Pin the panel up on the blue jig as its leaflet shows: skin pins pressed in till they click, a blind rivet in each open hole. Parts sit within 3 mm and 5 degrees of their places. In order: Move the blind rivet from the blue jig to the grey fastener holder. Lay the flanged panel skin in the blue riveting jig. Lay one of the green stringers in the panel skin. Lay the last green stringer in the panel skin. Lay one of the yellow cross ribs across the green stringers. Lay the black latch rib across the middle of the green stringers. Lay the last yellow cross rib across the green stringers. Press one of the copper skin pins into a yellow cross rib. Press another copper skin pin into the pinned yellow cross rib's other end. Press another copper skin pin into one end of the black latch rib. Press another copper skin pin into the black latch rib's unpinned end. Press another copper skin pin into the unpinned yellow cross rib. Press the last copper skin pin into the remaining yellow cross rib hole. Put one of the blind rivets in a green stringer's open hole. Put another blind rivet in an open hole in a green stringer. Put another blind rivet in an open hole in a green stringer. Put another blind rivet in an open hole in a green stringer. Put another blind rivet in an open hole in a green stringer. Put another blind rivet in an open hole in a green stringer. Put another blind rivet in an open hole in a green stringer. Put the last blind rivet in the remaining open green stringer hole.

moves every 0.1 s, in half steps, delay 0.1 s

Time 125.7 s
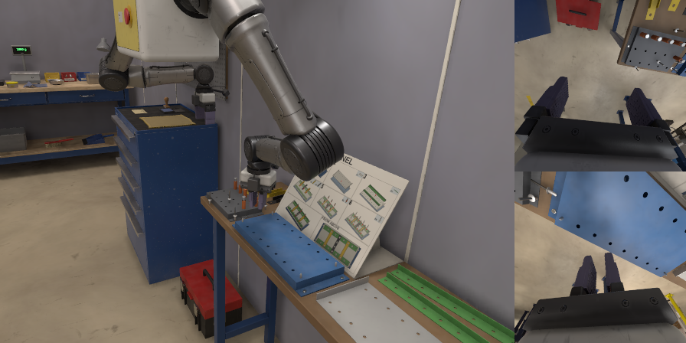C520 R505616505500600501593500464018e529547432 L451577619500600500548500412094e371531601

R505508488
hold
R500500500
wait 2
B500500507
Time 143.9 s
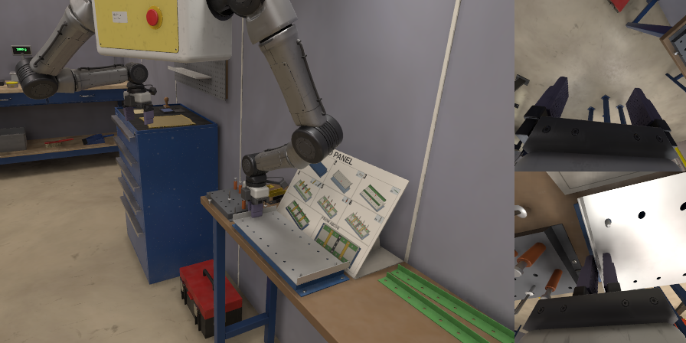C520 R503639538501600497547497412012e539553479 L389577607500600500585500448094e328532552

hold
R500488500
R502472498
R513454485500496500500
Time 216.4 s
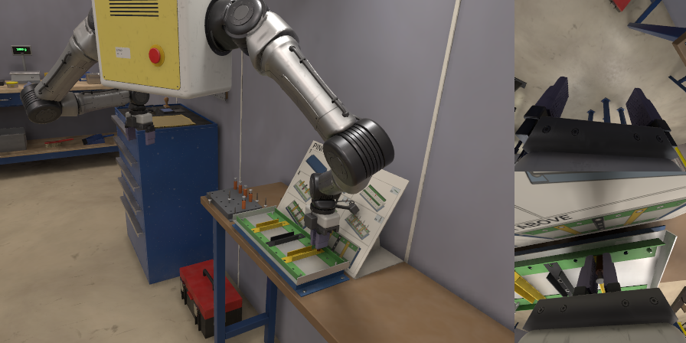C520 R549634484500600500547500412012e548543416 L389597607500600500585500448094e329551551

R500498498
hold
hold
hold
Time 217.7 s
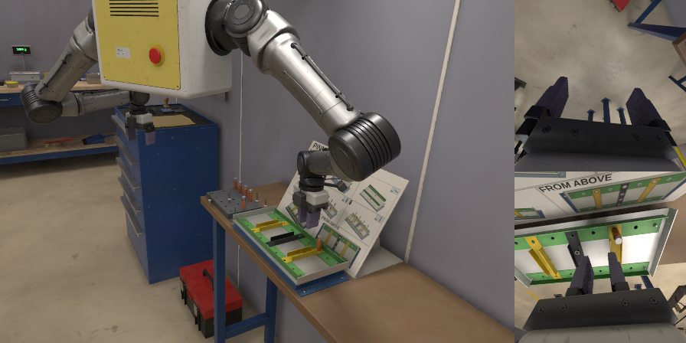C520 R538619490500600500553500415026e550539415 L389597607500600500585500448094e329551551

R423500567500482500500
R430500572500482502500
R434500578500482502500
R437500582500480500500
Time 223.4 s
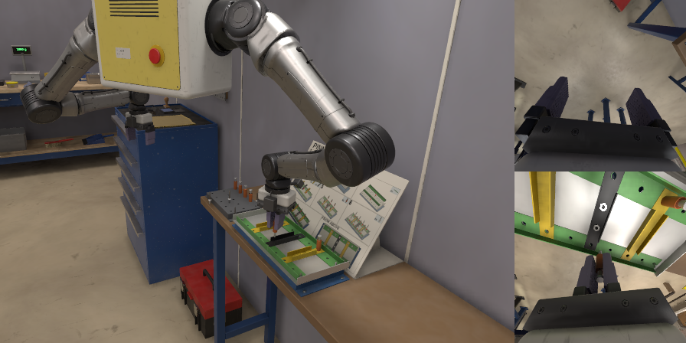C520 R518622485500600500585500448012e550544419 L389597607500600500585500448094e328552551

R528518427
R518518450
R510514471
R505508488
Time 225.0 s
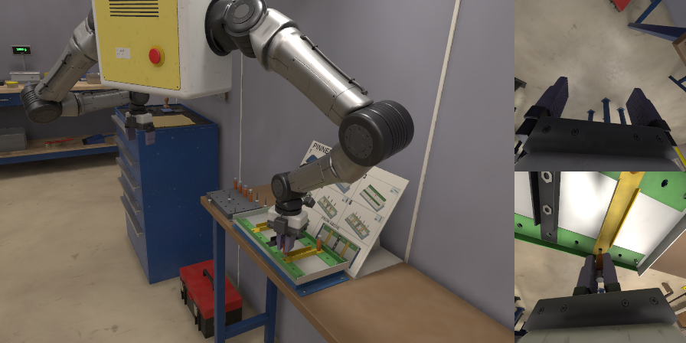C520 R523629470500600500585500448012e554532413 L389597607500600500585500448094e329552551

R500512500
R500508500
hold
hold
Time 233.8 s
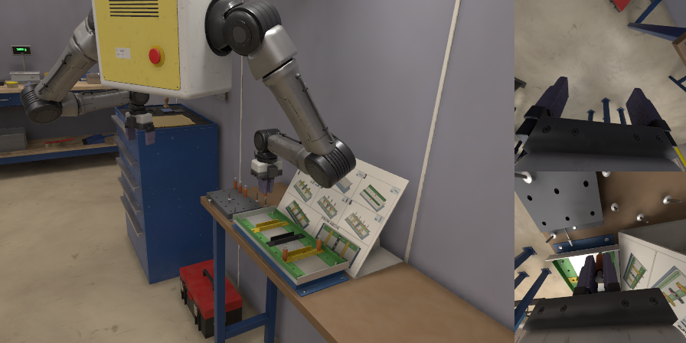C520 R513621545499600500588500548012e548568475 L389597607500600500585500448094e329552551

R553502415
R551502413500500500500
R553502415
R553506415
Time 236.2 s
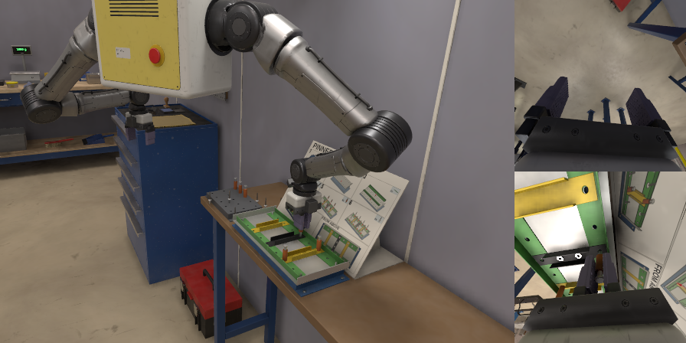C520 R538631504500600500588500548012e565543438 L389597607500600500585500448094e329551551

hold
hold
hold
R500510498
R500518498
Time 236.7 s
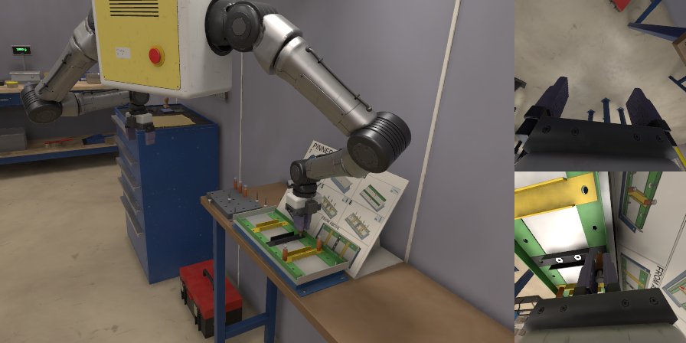C520 R538631504500600500588500548012e565544438 L389597607500600500585500448094e329551551

R500520500
R500520500
R498520498
R498518498
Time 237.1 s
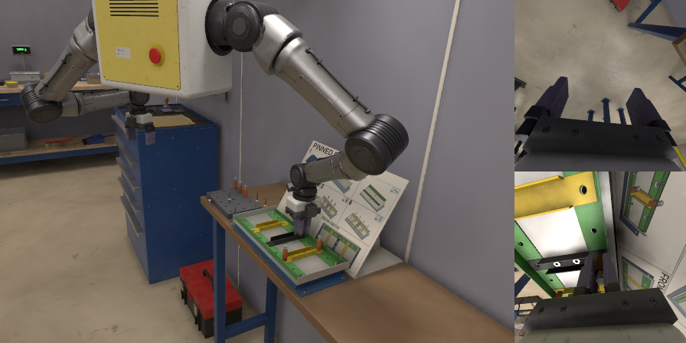C520 R538634504499600500588500548012e564545439 L389597607500600500585500448094e329551551

hold
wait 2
R498510498
R498506498
R500502498
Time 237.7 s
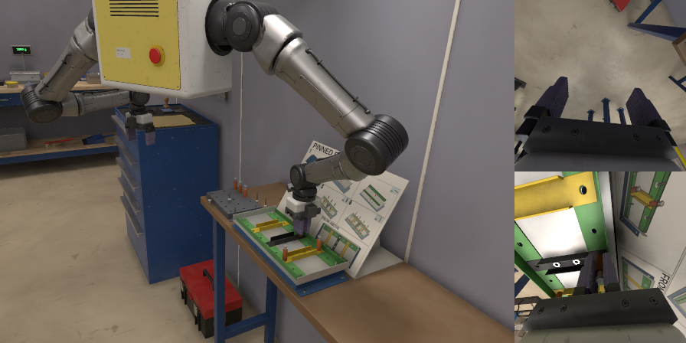C520 R538634504500600500588500548012e564545439 L389597607500600500585500448094e329552551

R500498498
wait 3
R500498498500500500514
hold
hold
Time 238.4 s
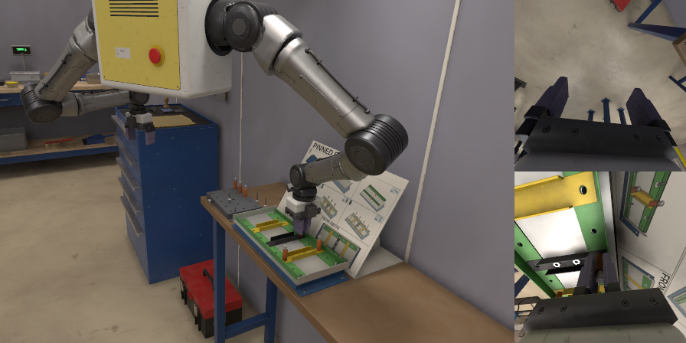C520 R538634504500600501588500548012e564545439 L389597607500600500585500448094e329551551

hold
R500498500
hold
hold
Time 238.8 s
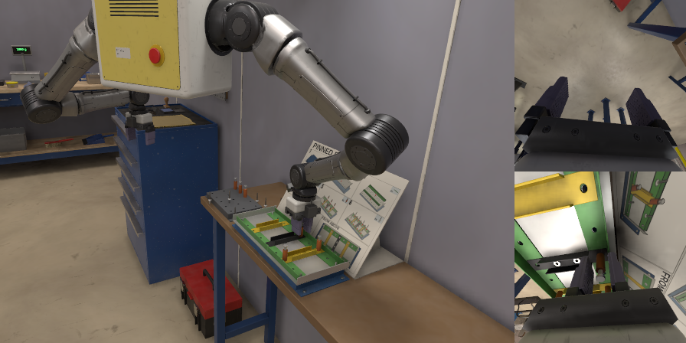C520 R538634504500600500588500548026e564545439 L389597607500600500585500448094e329551551

hold
R500490500
R498474502
R491456515
R483446532
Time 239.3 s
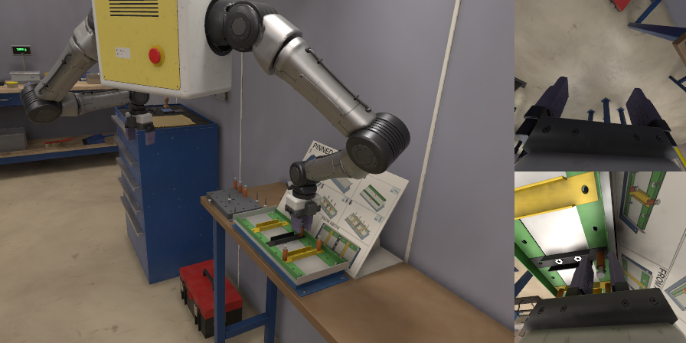C520 R538631504500600500588500548026e565544438 L389597607500600500585500448094e329551551

R467452557
R454466576
R447480587
R445490589
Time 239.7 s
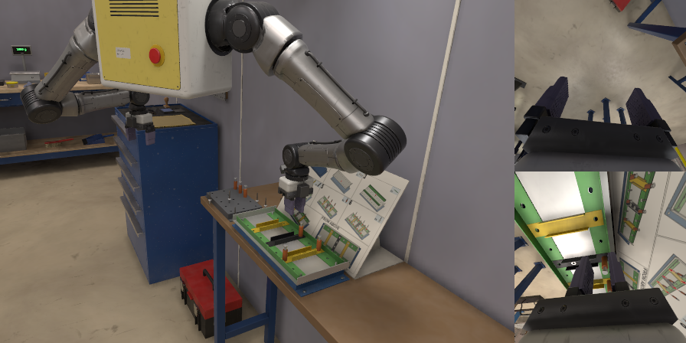C520 R531621515500600501588500548026e564548445 L389597607500600500585500448094e329551551

R447496589
R445498589
R445500589
R446500591
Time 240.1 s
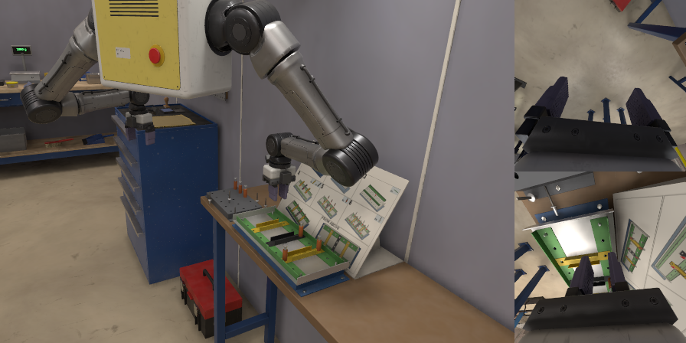C520 R519620535500600500588500548026e555562462 L389597607500600500585500448094e329551551

R446498591
R445500589
R447504589
R447506587
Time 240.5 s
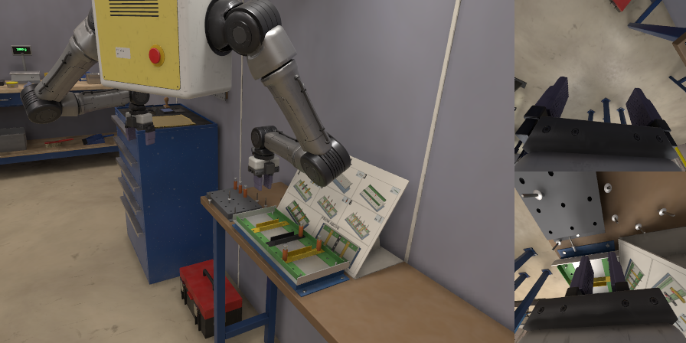C520 R507620554500600500588500548026e545570482 L389597607500600500585500448094e329551551

R451510581
R458516568
R472518547
R484514527
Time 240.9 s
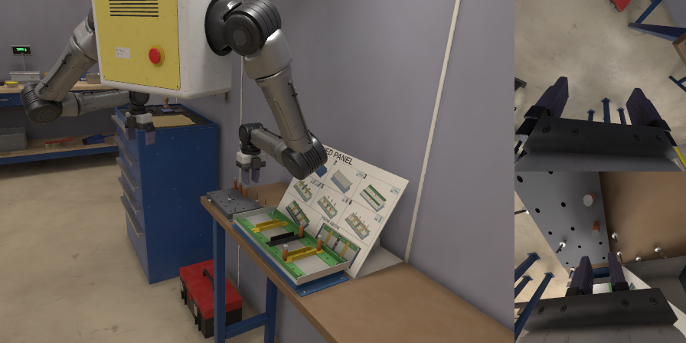C520 R497622572500600500588500548026e534572499 L389597607500600500585500448094e329551551

R495508510
R498502504
hold
hold
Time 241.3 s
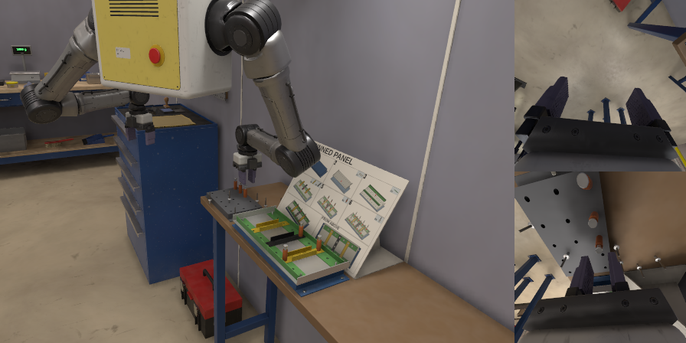C520 R495624576500600500588500548026e531572502 L389597607500600500585500448094e329551551

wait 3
R497510506
R493524513
R493540513
R495550508
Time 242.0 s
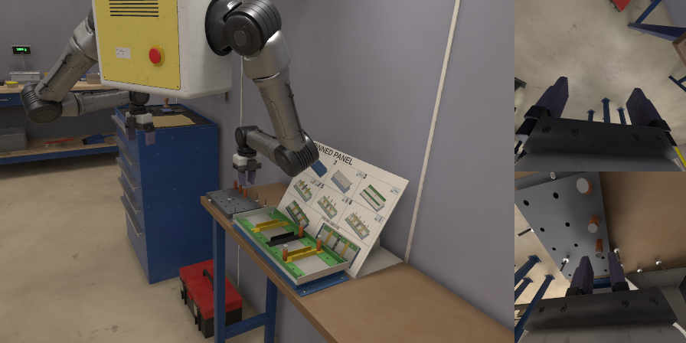C520 R494627577500600500588500548026e530572504 L389597607500600500585500448094e329551551

R498546504
R498532502
R500516500
hold
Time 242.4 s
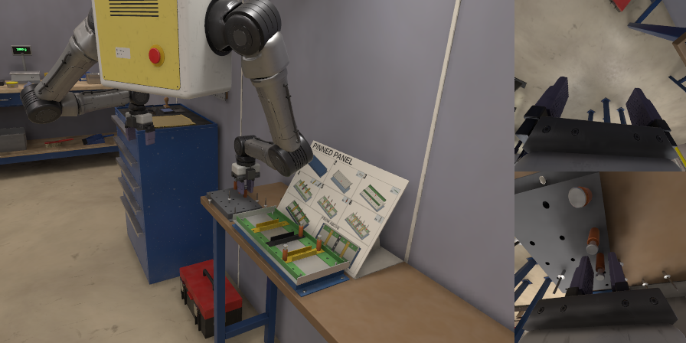C520 R493636578500600500588500548026e526573505 L389597607500600500585500448094e329551551

hold
R500500500500500500474
hold
hold
hold
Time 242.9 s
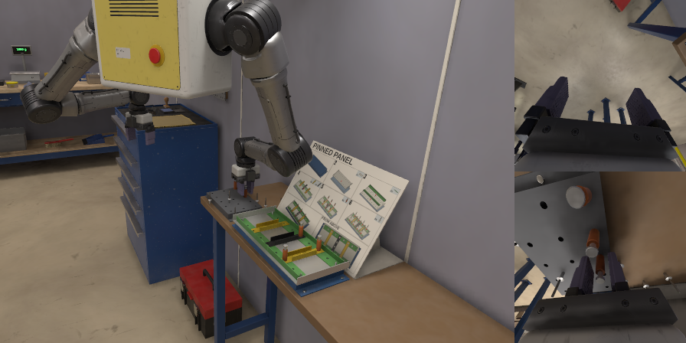C520 R493637578500600500588500548022e526573505 L389597607500600500585500448094e329551551

hold
hold
hold
hold
R500488500
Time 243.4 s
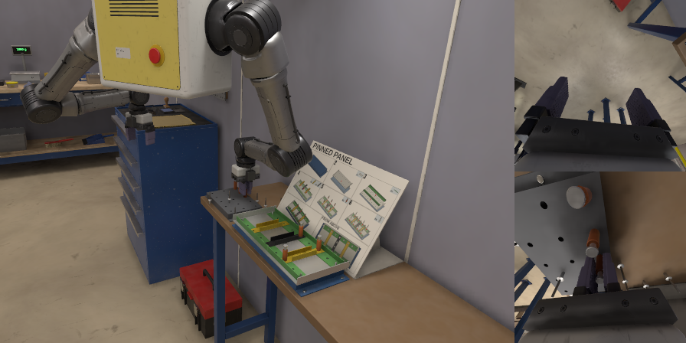C520 R493637578500600500588500548012e526573505 L389597607500600500585500448094e329551551

R502474498
R503456494e522494496
R504444482
R510446455
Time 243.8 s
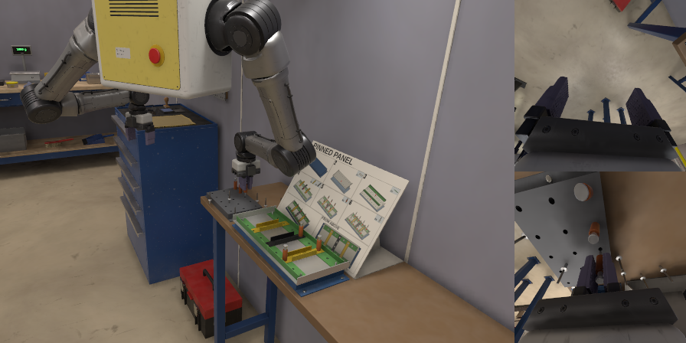C520 R494630577500600501588500548012e528573504 L389597607500600500585500448094e329551551

R516458428
R520474410
R522486402
R521496398
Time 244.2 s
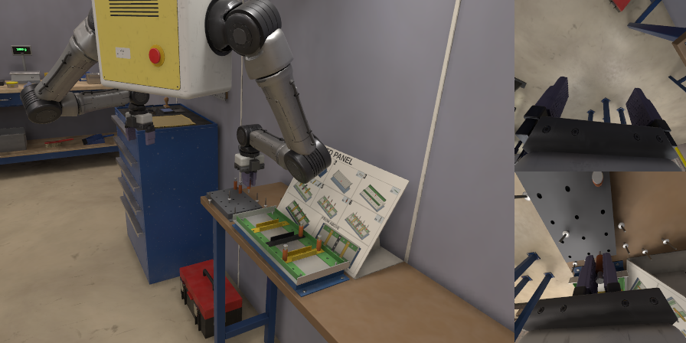C520 R497621561500600501588500548012e537573492 L389597607500600500585500448094e329551551

R521500396
R521502398
R521502400
R521500400
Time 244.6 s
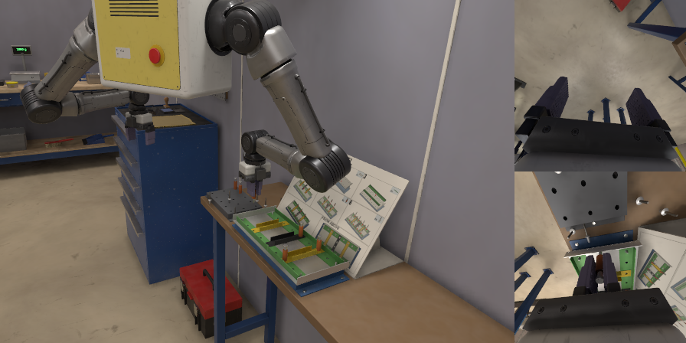C520 R502621539500600501588500548012e545570472 L389597607500600500585500448094e329551551

R521500400
R521502400
R521502400
R521506398
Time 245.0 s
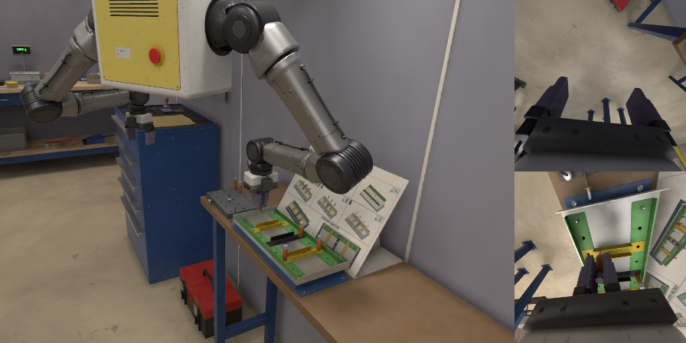C520 R507621517500600501588500548012e552562453 L389597607500600500585500448094e329551551

R522510402
R520514410
R517518422
R511516445
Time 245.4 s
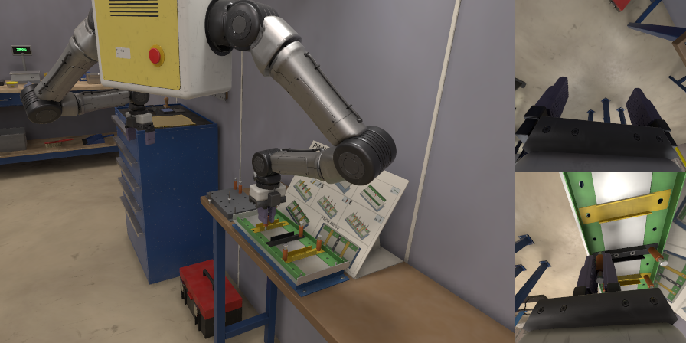C520 R511624496500600501588500548012e558550437 L389597607500600500585500448094e329551551

R507514469
R503508488498500498500
hold
R498500500
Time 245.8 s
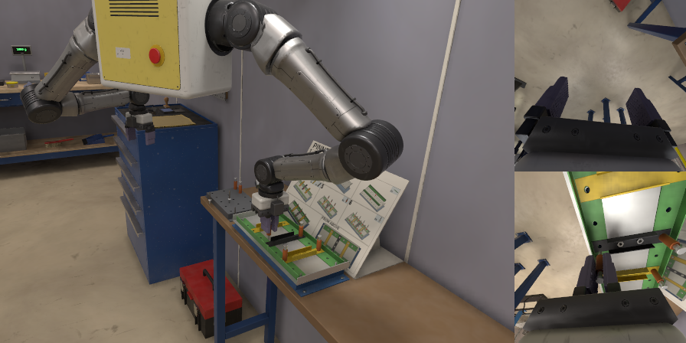C520 R512626490500600500588500548012e559546432 L389597607500600500585500448094e329551551

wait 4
R500504502
R500510502
R500514500
R500516500
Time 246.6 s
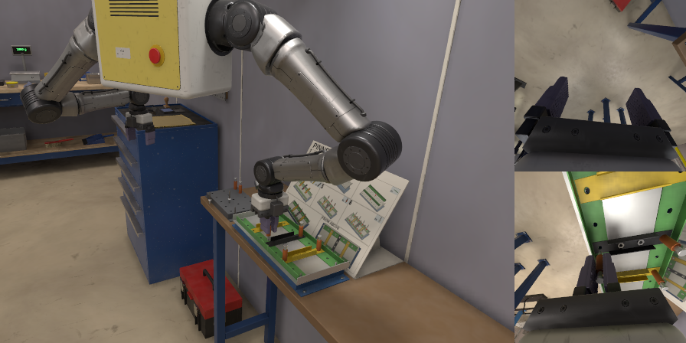C520 R512627490500600500588500548012e558547432 L389597607500600500585500448094e329551551

R500516500
R500516500
R500512500
R500508500
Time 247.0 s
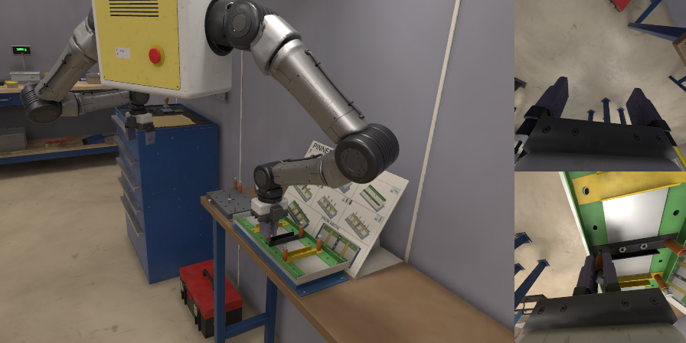C520 R512631490500600500588500548012e557548433 L389597607500600500585500448094e329551551

hold
R500504500
hold
hold
R500510500
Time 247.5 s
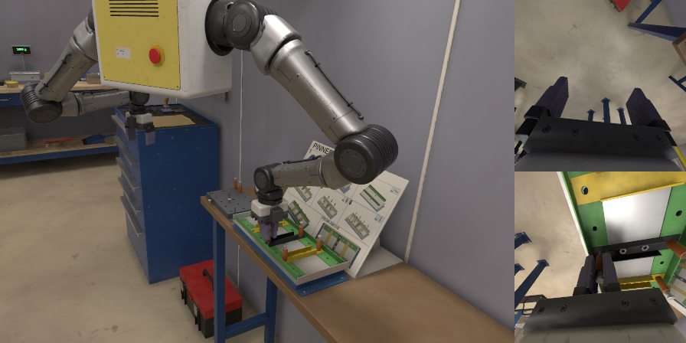C520 R513632490500600500588500548012e557548433 L389597607500600500585500448094e329551551

R500516500
R500518500
R500518500
R500520500
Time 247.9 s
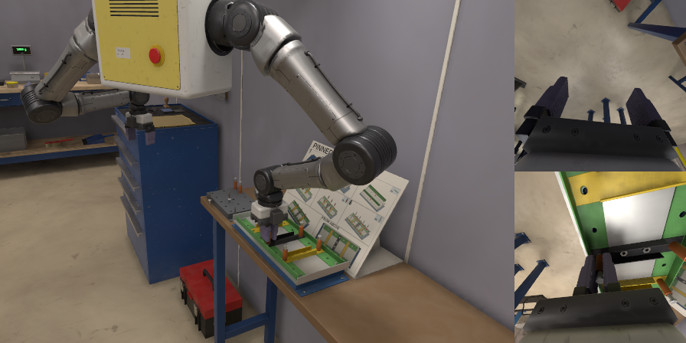C520 R513633490500600500588500548012e556549433 L389597607500600500585500448094e329551551

R500518500
hold
R500516500
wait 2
R500510500
R500504500
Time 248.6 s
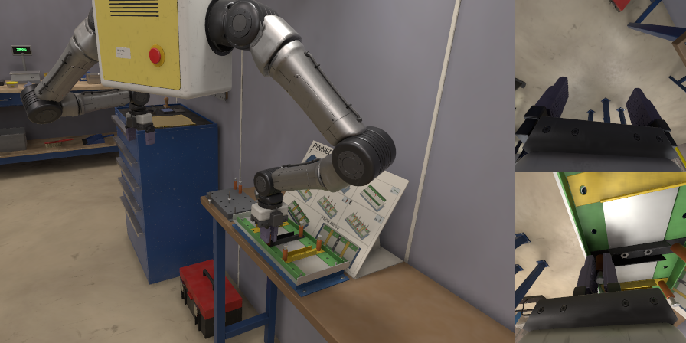C520 R513634490500600500588500548012e556550433 L389597607500600500585500448094e329551551

R500500500
R500498500
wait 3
R500498500500500500514
hold
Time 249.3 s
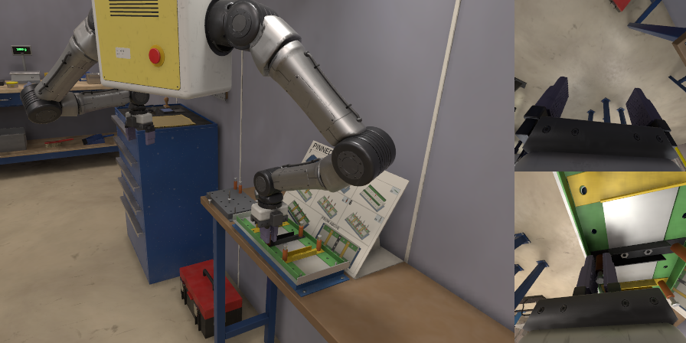C520 R513634490500600500588500548012e556549433 L389597607500600500585500448094e329551551

hold
hold
R500498500
hold
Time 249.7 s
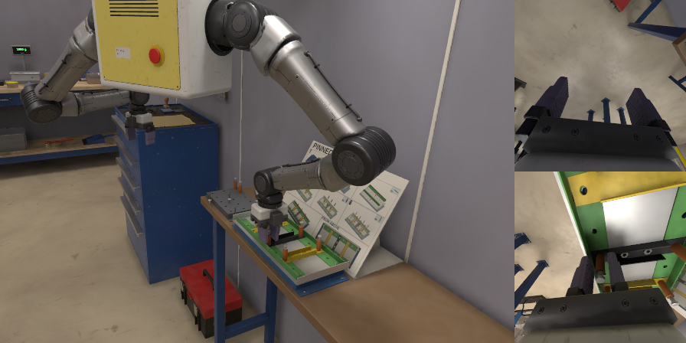C520 R512634490500600500588500548026e556549433 L389597607500600500585500448094e329551551

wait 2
R500488500e510492503
R500472502
R497454516
R491444535
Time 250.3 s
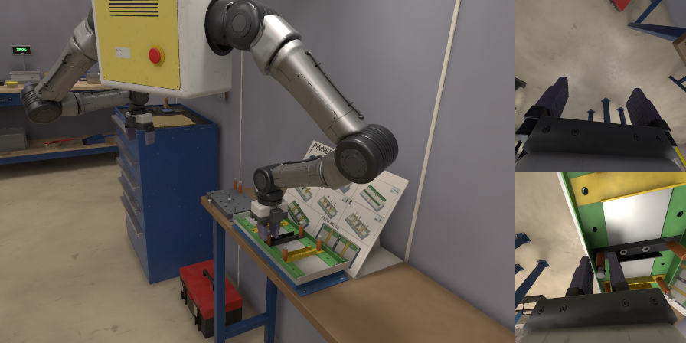C520 R513631490500600500588500548026e558548433 L389597607500600500585500448094e329551551

R483450564
R479464588
R477480600
R475490603
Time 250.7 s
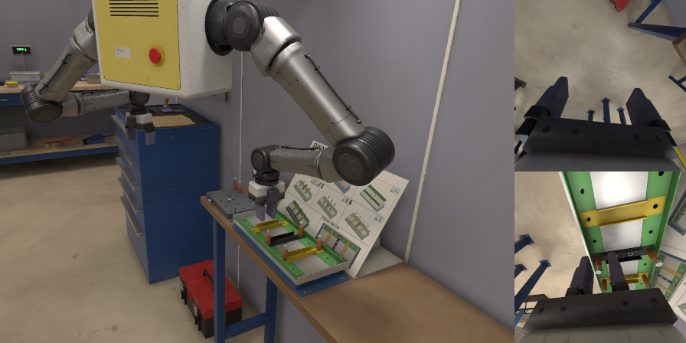C520 R510621503500600500588500548026e557553440 L389597607500600500585500448094e329551551

R475496605
R475498605
R475500605
R475500605
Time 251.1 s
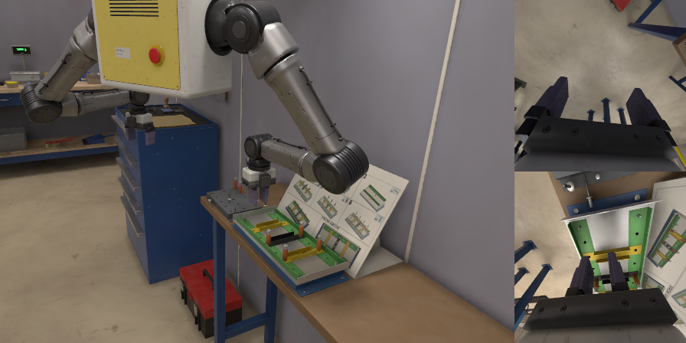C520 R504619526500600500588500548026e550565459 L389597607500600500585500448094e329551551

R475500605
R477500602
R475500603
R475500603
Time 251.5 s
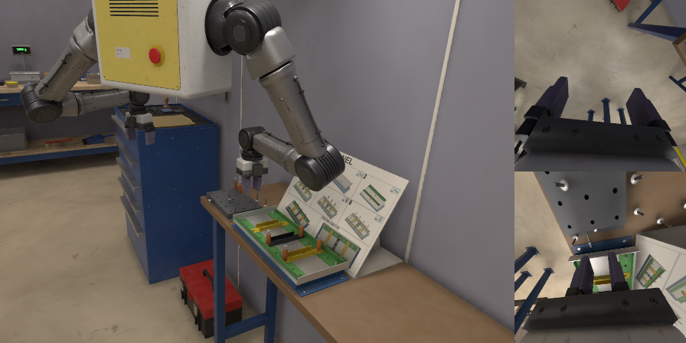C520 R499619549500600499588500548026e541572479 L389597607500600500585500448094e329551551

R475502605
R477506602502500502500
R478512594
R481518580
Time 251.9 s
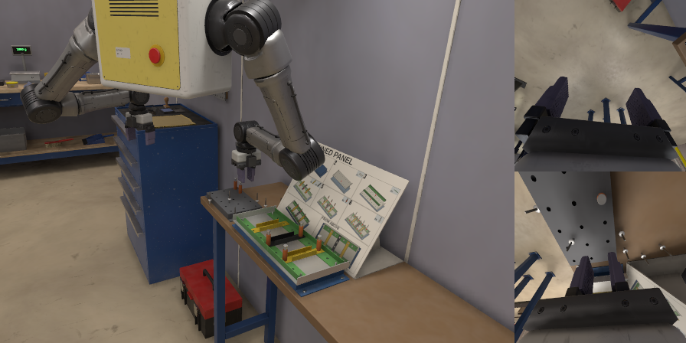C520 R493620572500600500588500548026e532573500 L389597607500600500585500448094e329551551

R487518555
R493514533
R499508514
hold
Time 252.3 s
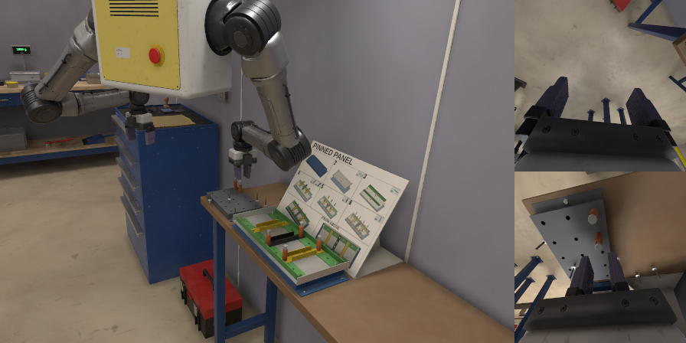C520 R490624585499600500588501548026e525571511 L389597607500600500585500448094e329551551

hold
hold
hold
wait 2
R496506504
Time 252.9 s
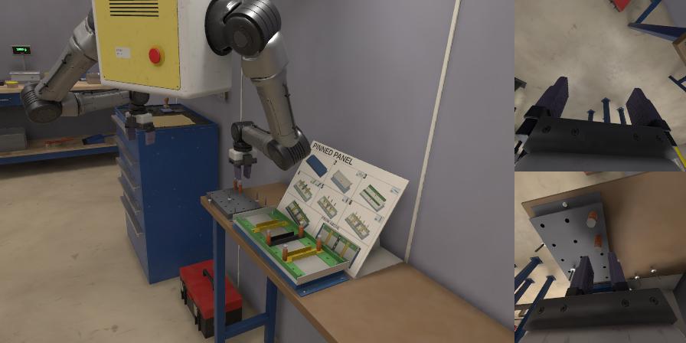C520 R490624585499600500588500548026e525571512 L389597607500600500585500448094e329551551

R493514509
R491528511
R493540511
R495542506
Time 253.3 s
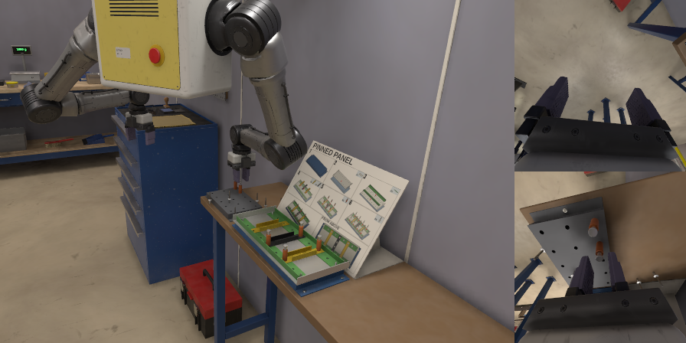C520 R489629587500600500588500548026e523571513 L389597607500600500585500448094e329551551

R496536502
R500528500
R502520500
R500510500
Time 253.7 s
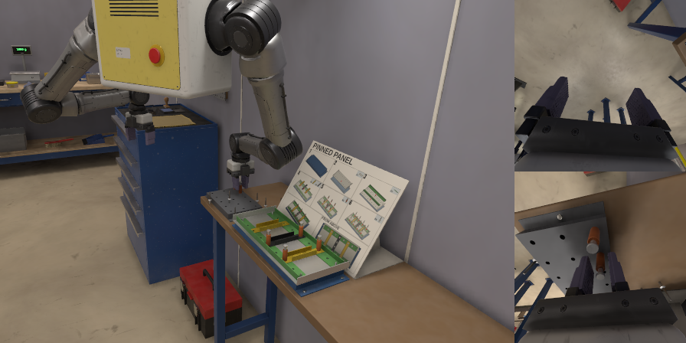C520 R488636588499600500588500548026e520571514 L389597607500600500585500448094e329551551

hold
hold
R500500500500502498474
hold
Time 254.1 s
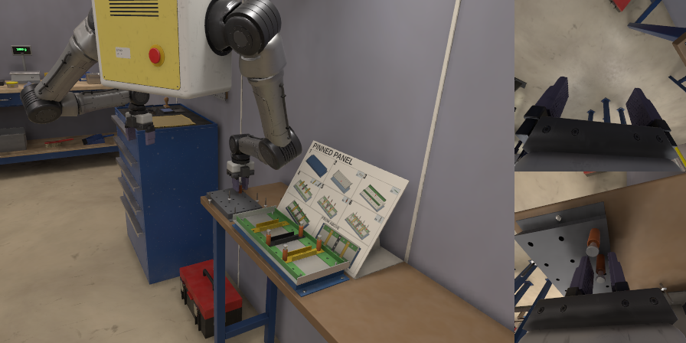C520 R488637588500600500588500548026e519571514 L389597607500600500585500448094e329551551

R500500500500500500500
hold
hold
hold
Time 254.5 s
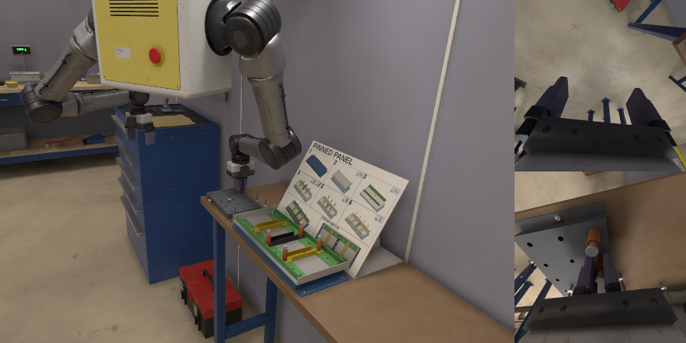C520 R488637588500600500588500547013e519571514 L389597607500600500585500448094e329551551

hold
hold
R500486500
R500472498
R507460491
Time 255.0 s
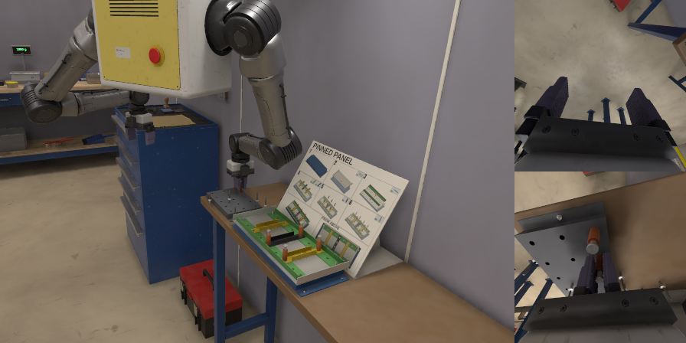C520 R488635588500600500588500547012e520571514 L389597607500600500585500448094e329551551

R514454477
R530460449e552504455
R546470426
R557482411
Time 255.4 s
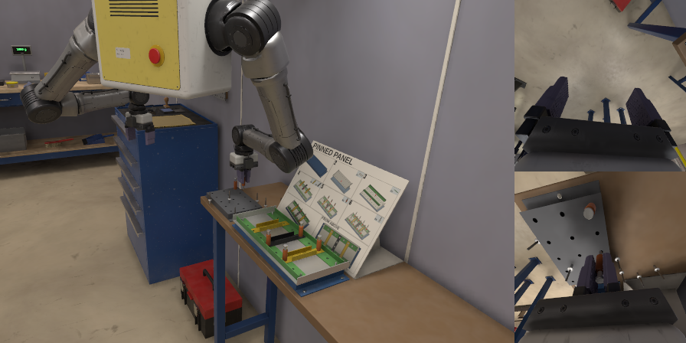C520 R493626580500600501588499547012e527572509 L389597607500600500585500448094e329552551

R556490405
R556494405
R558494405
R560494405
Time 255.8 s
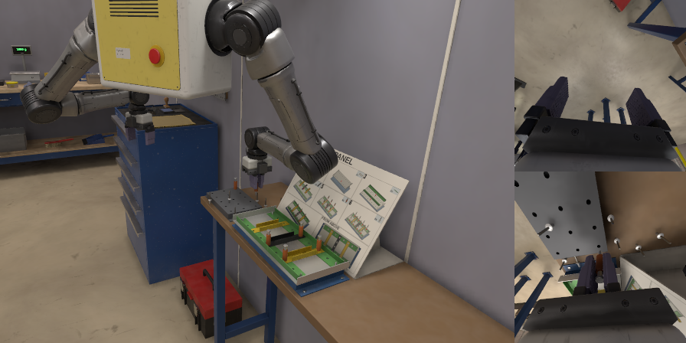C520 R505623560500600501588500547012e540571489 L389597607500600500585500448094e328552551

R558496405
R556500405
R556504407
R553510413
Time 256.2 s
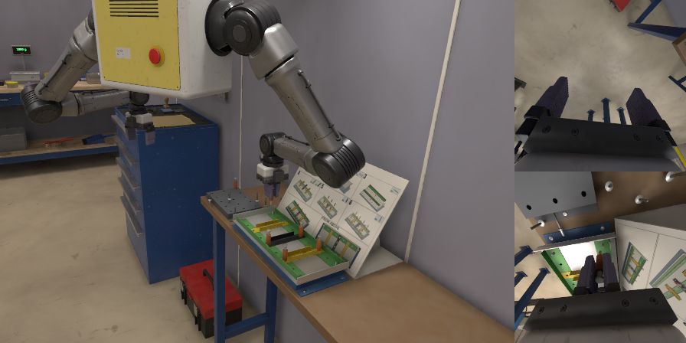C520 R518622539500600500588500547012e552565468 L389597607500600500585500448094e328552551

R546514424
R532516447
R520514470
R509508487
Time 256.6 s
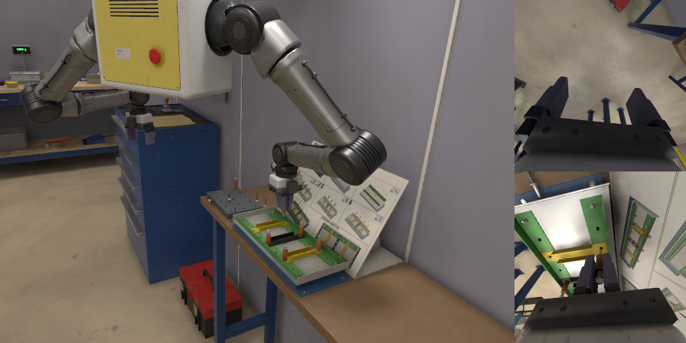C520 R527625524500600500588500547012e559557453 L389597607500600500585500448094e328552551

hold
hold
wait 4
R500506500
R500510500
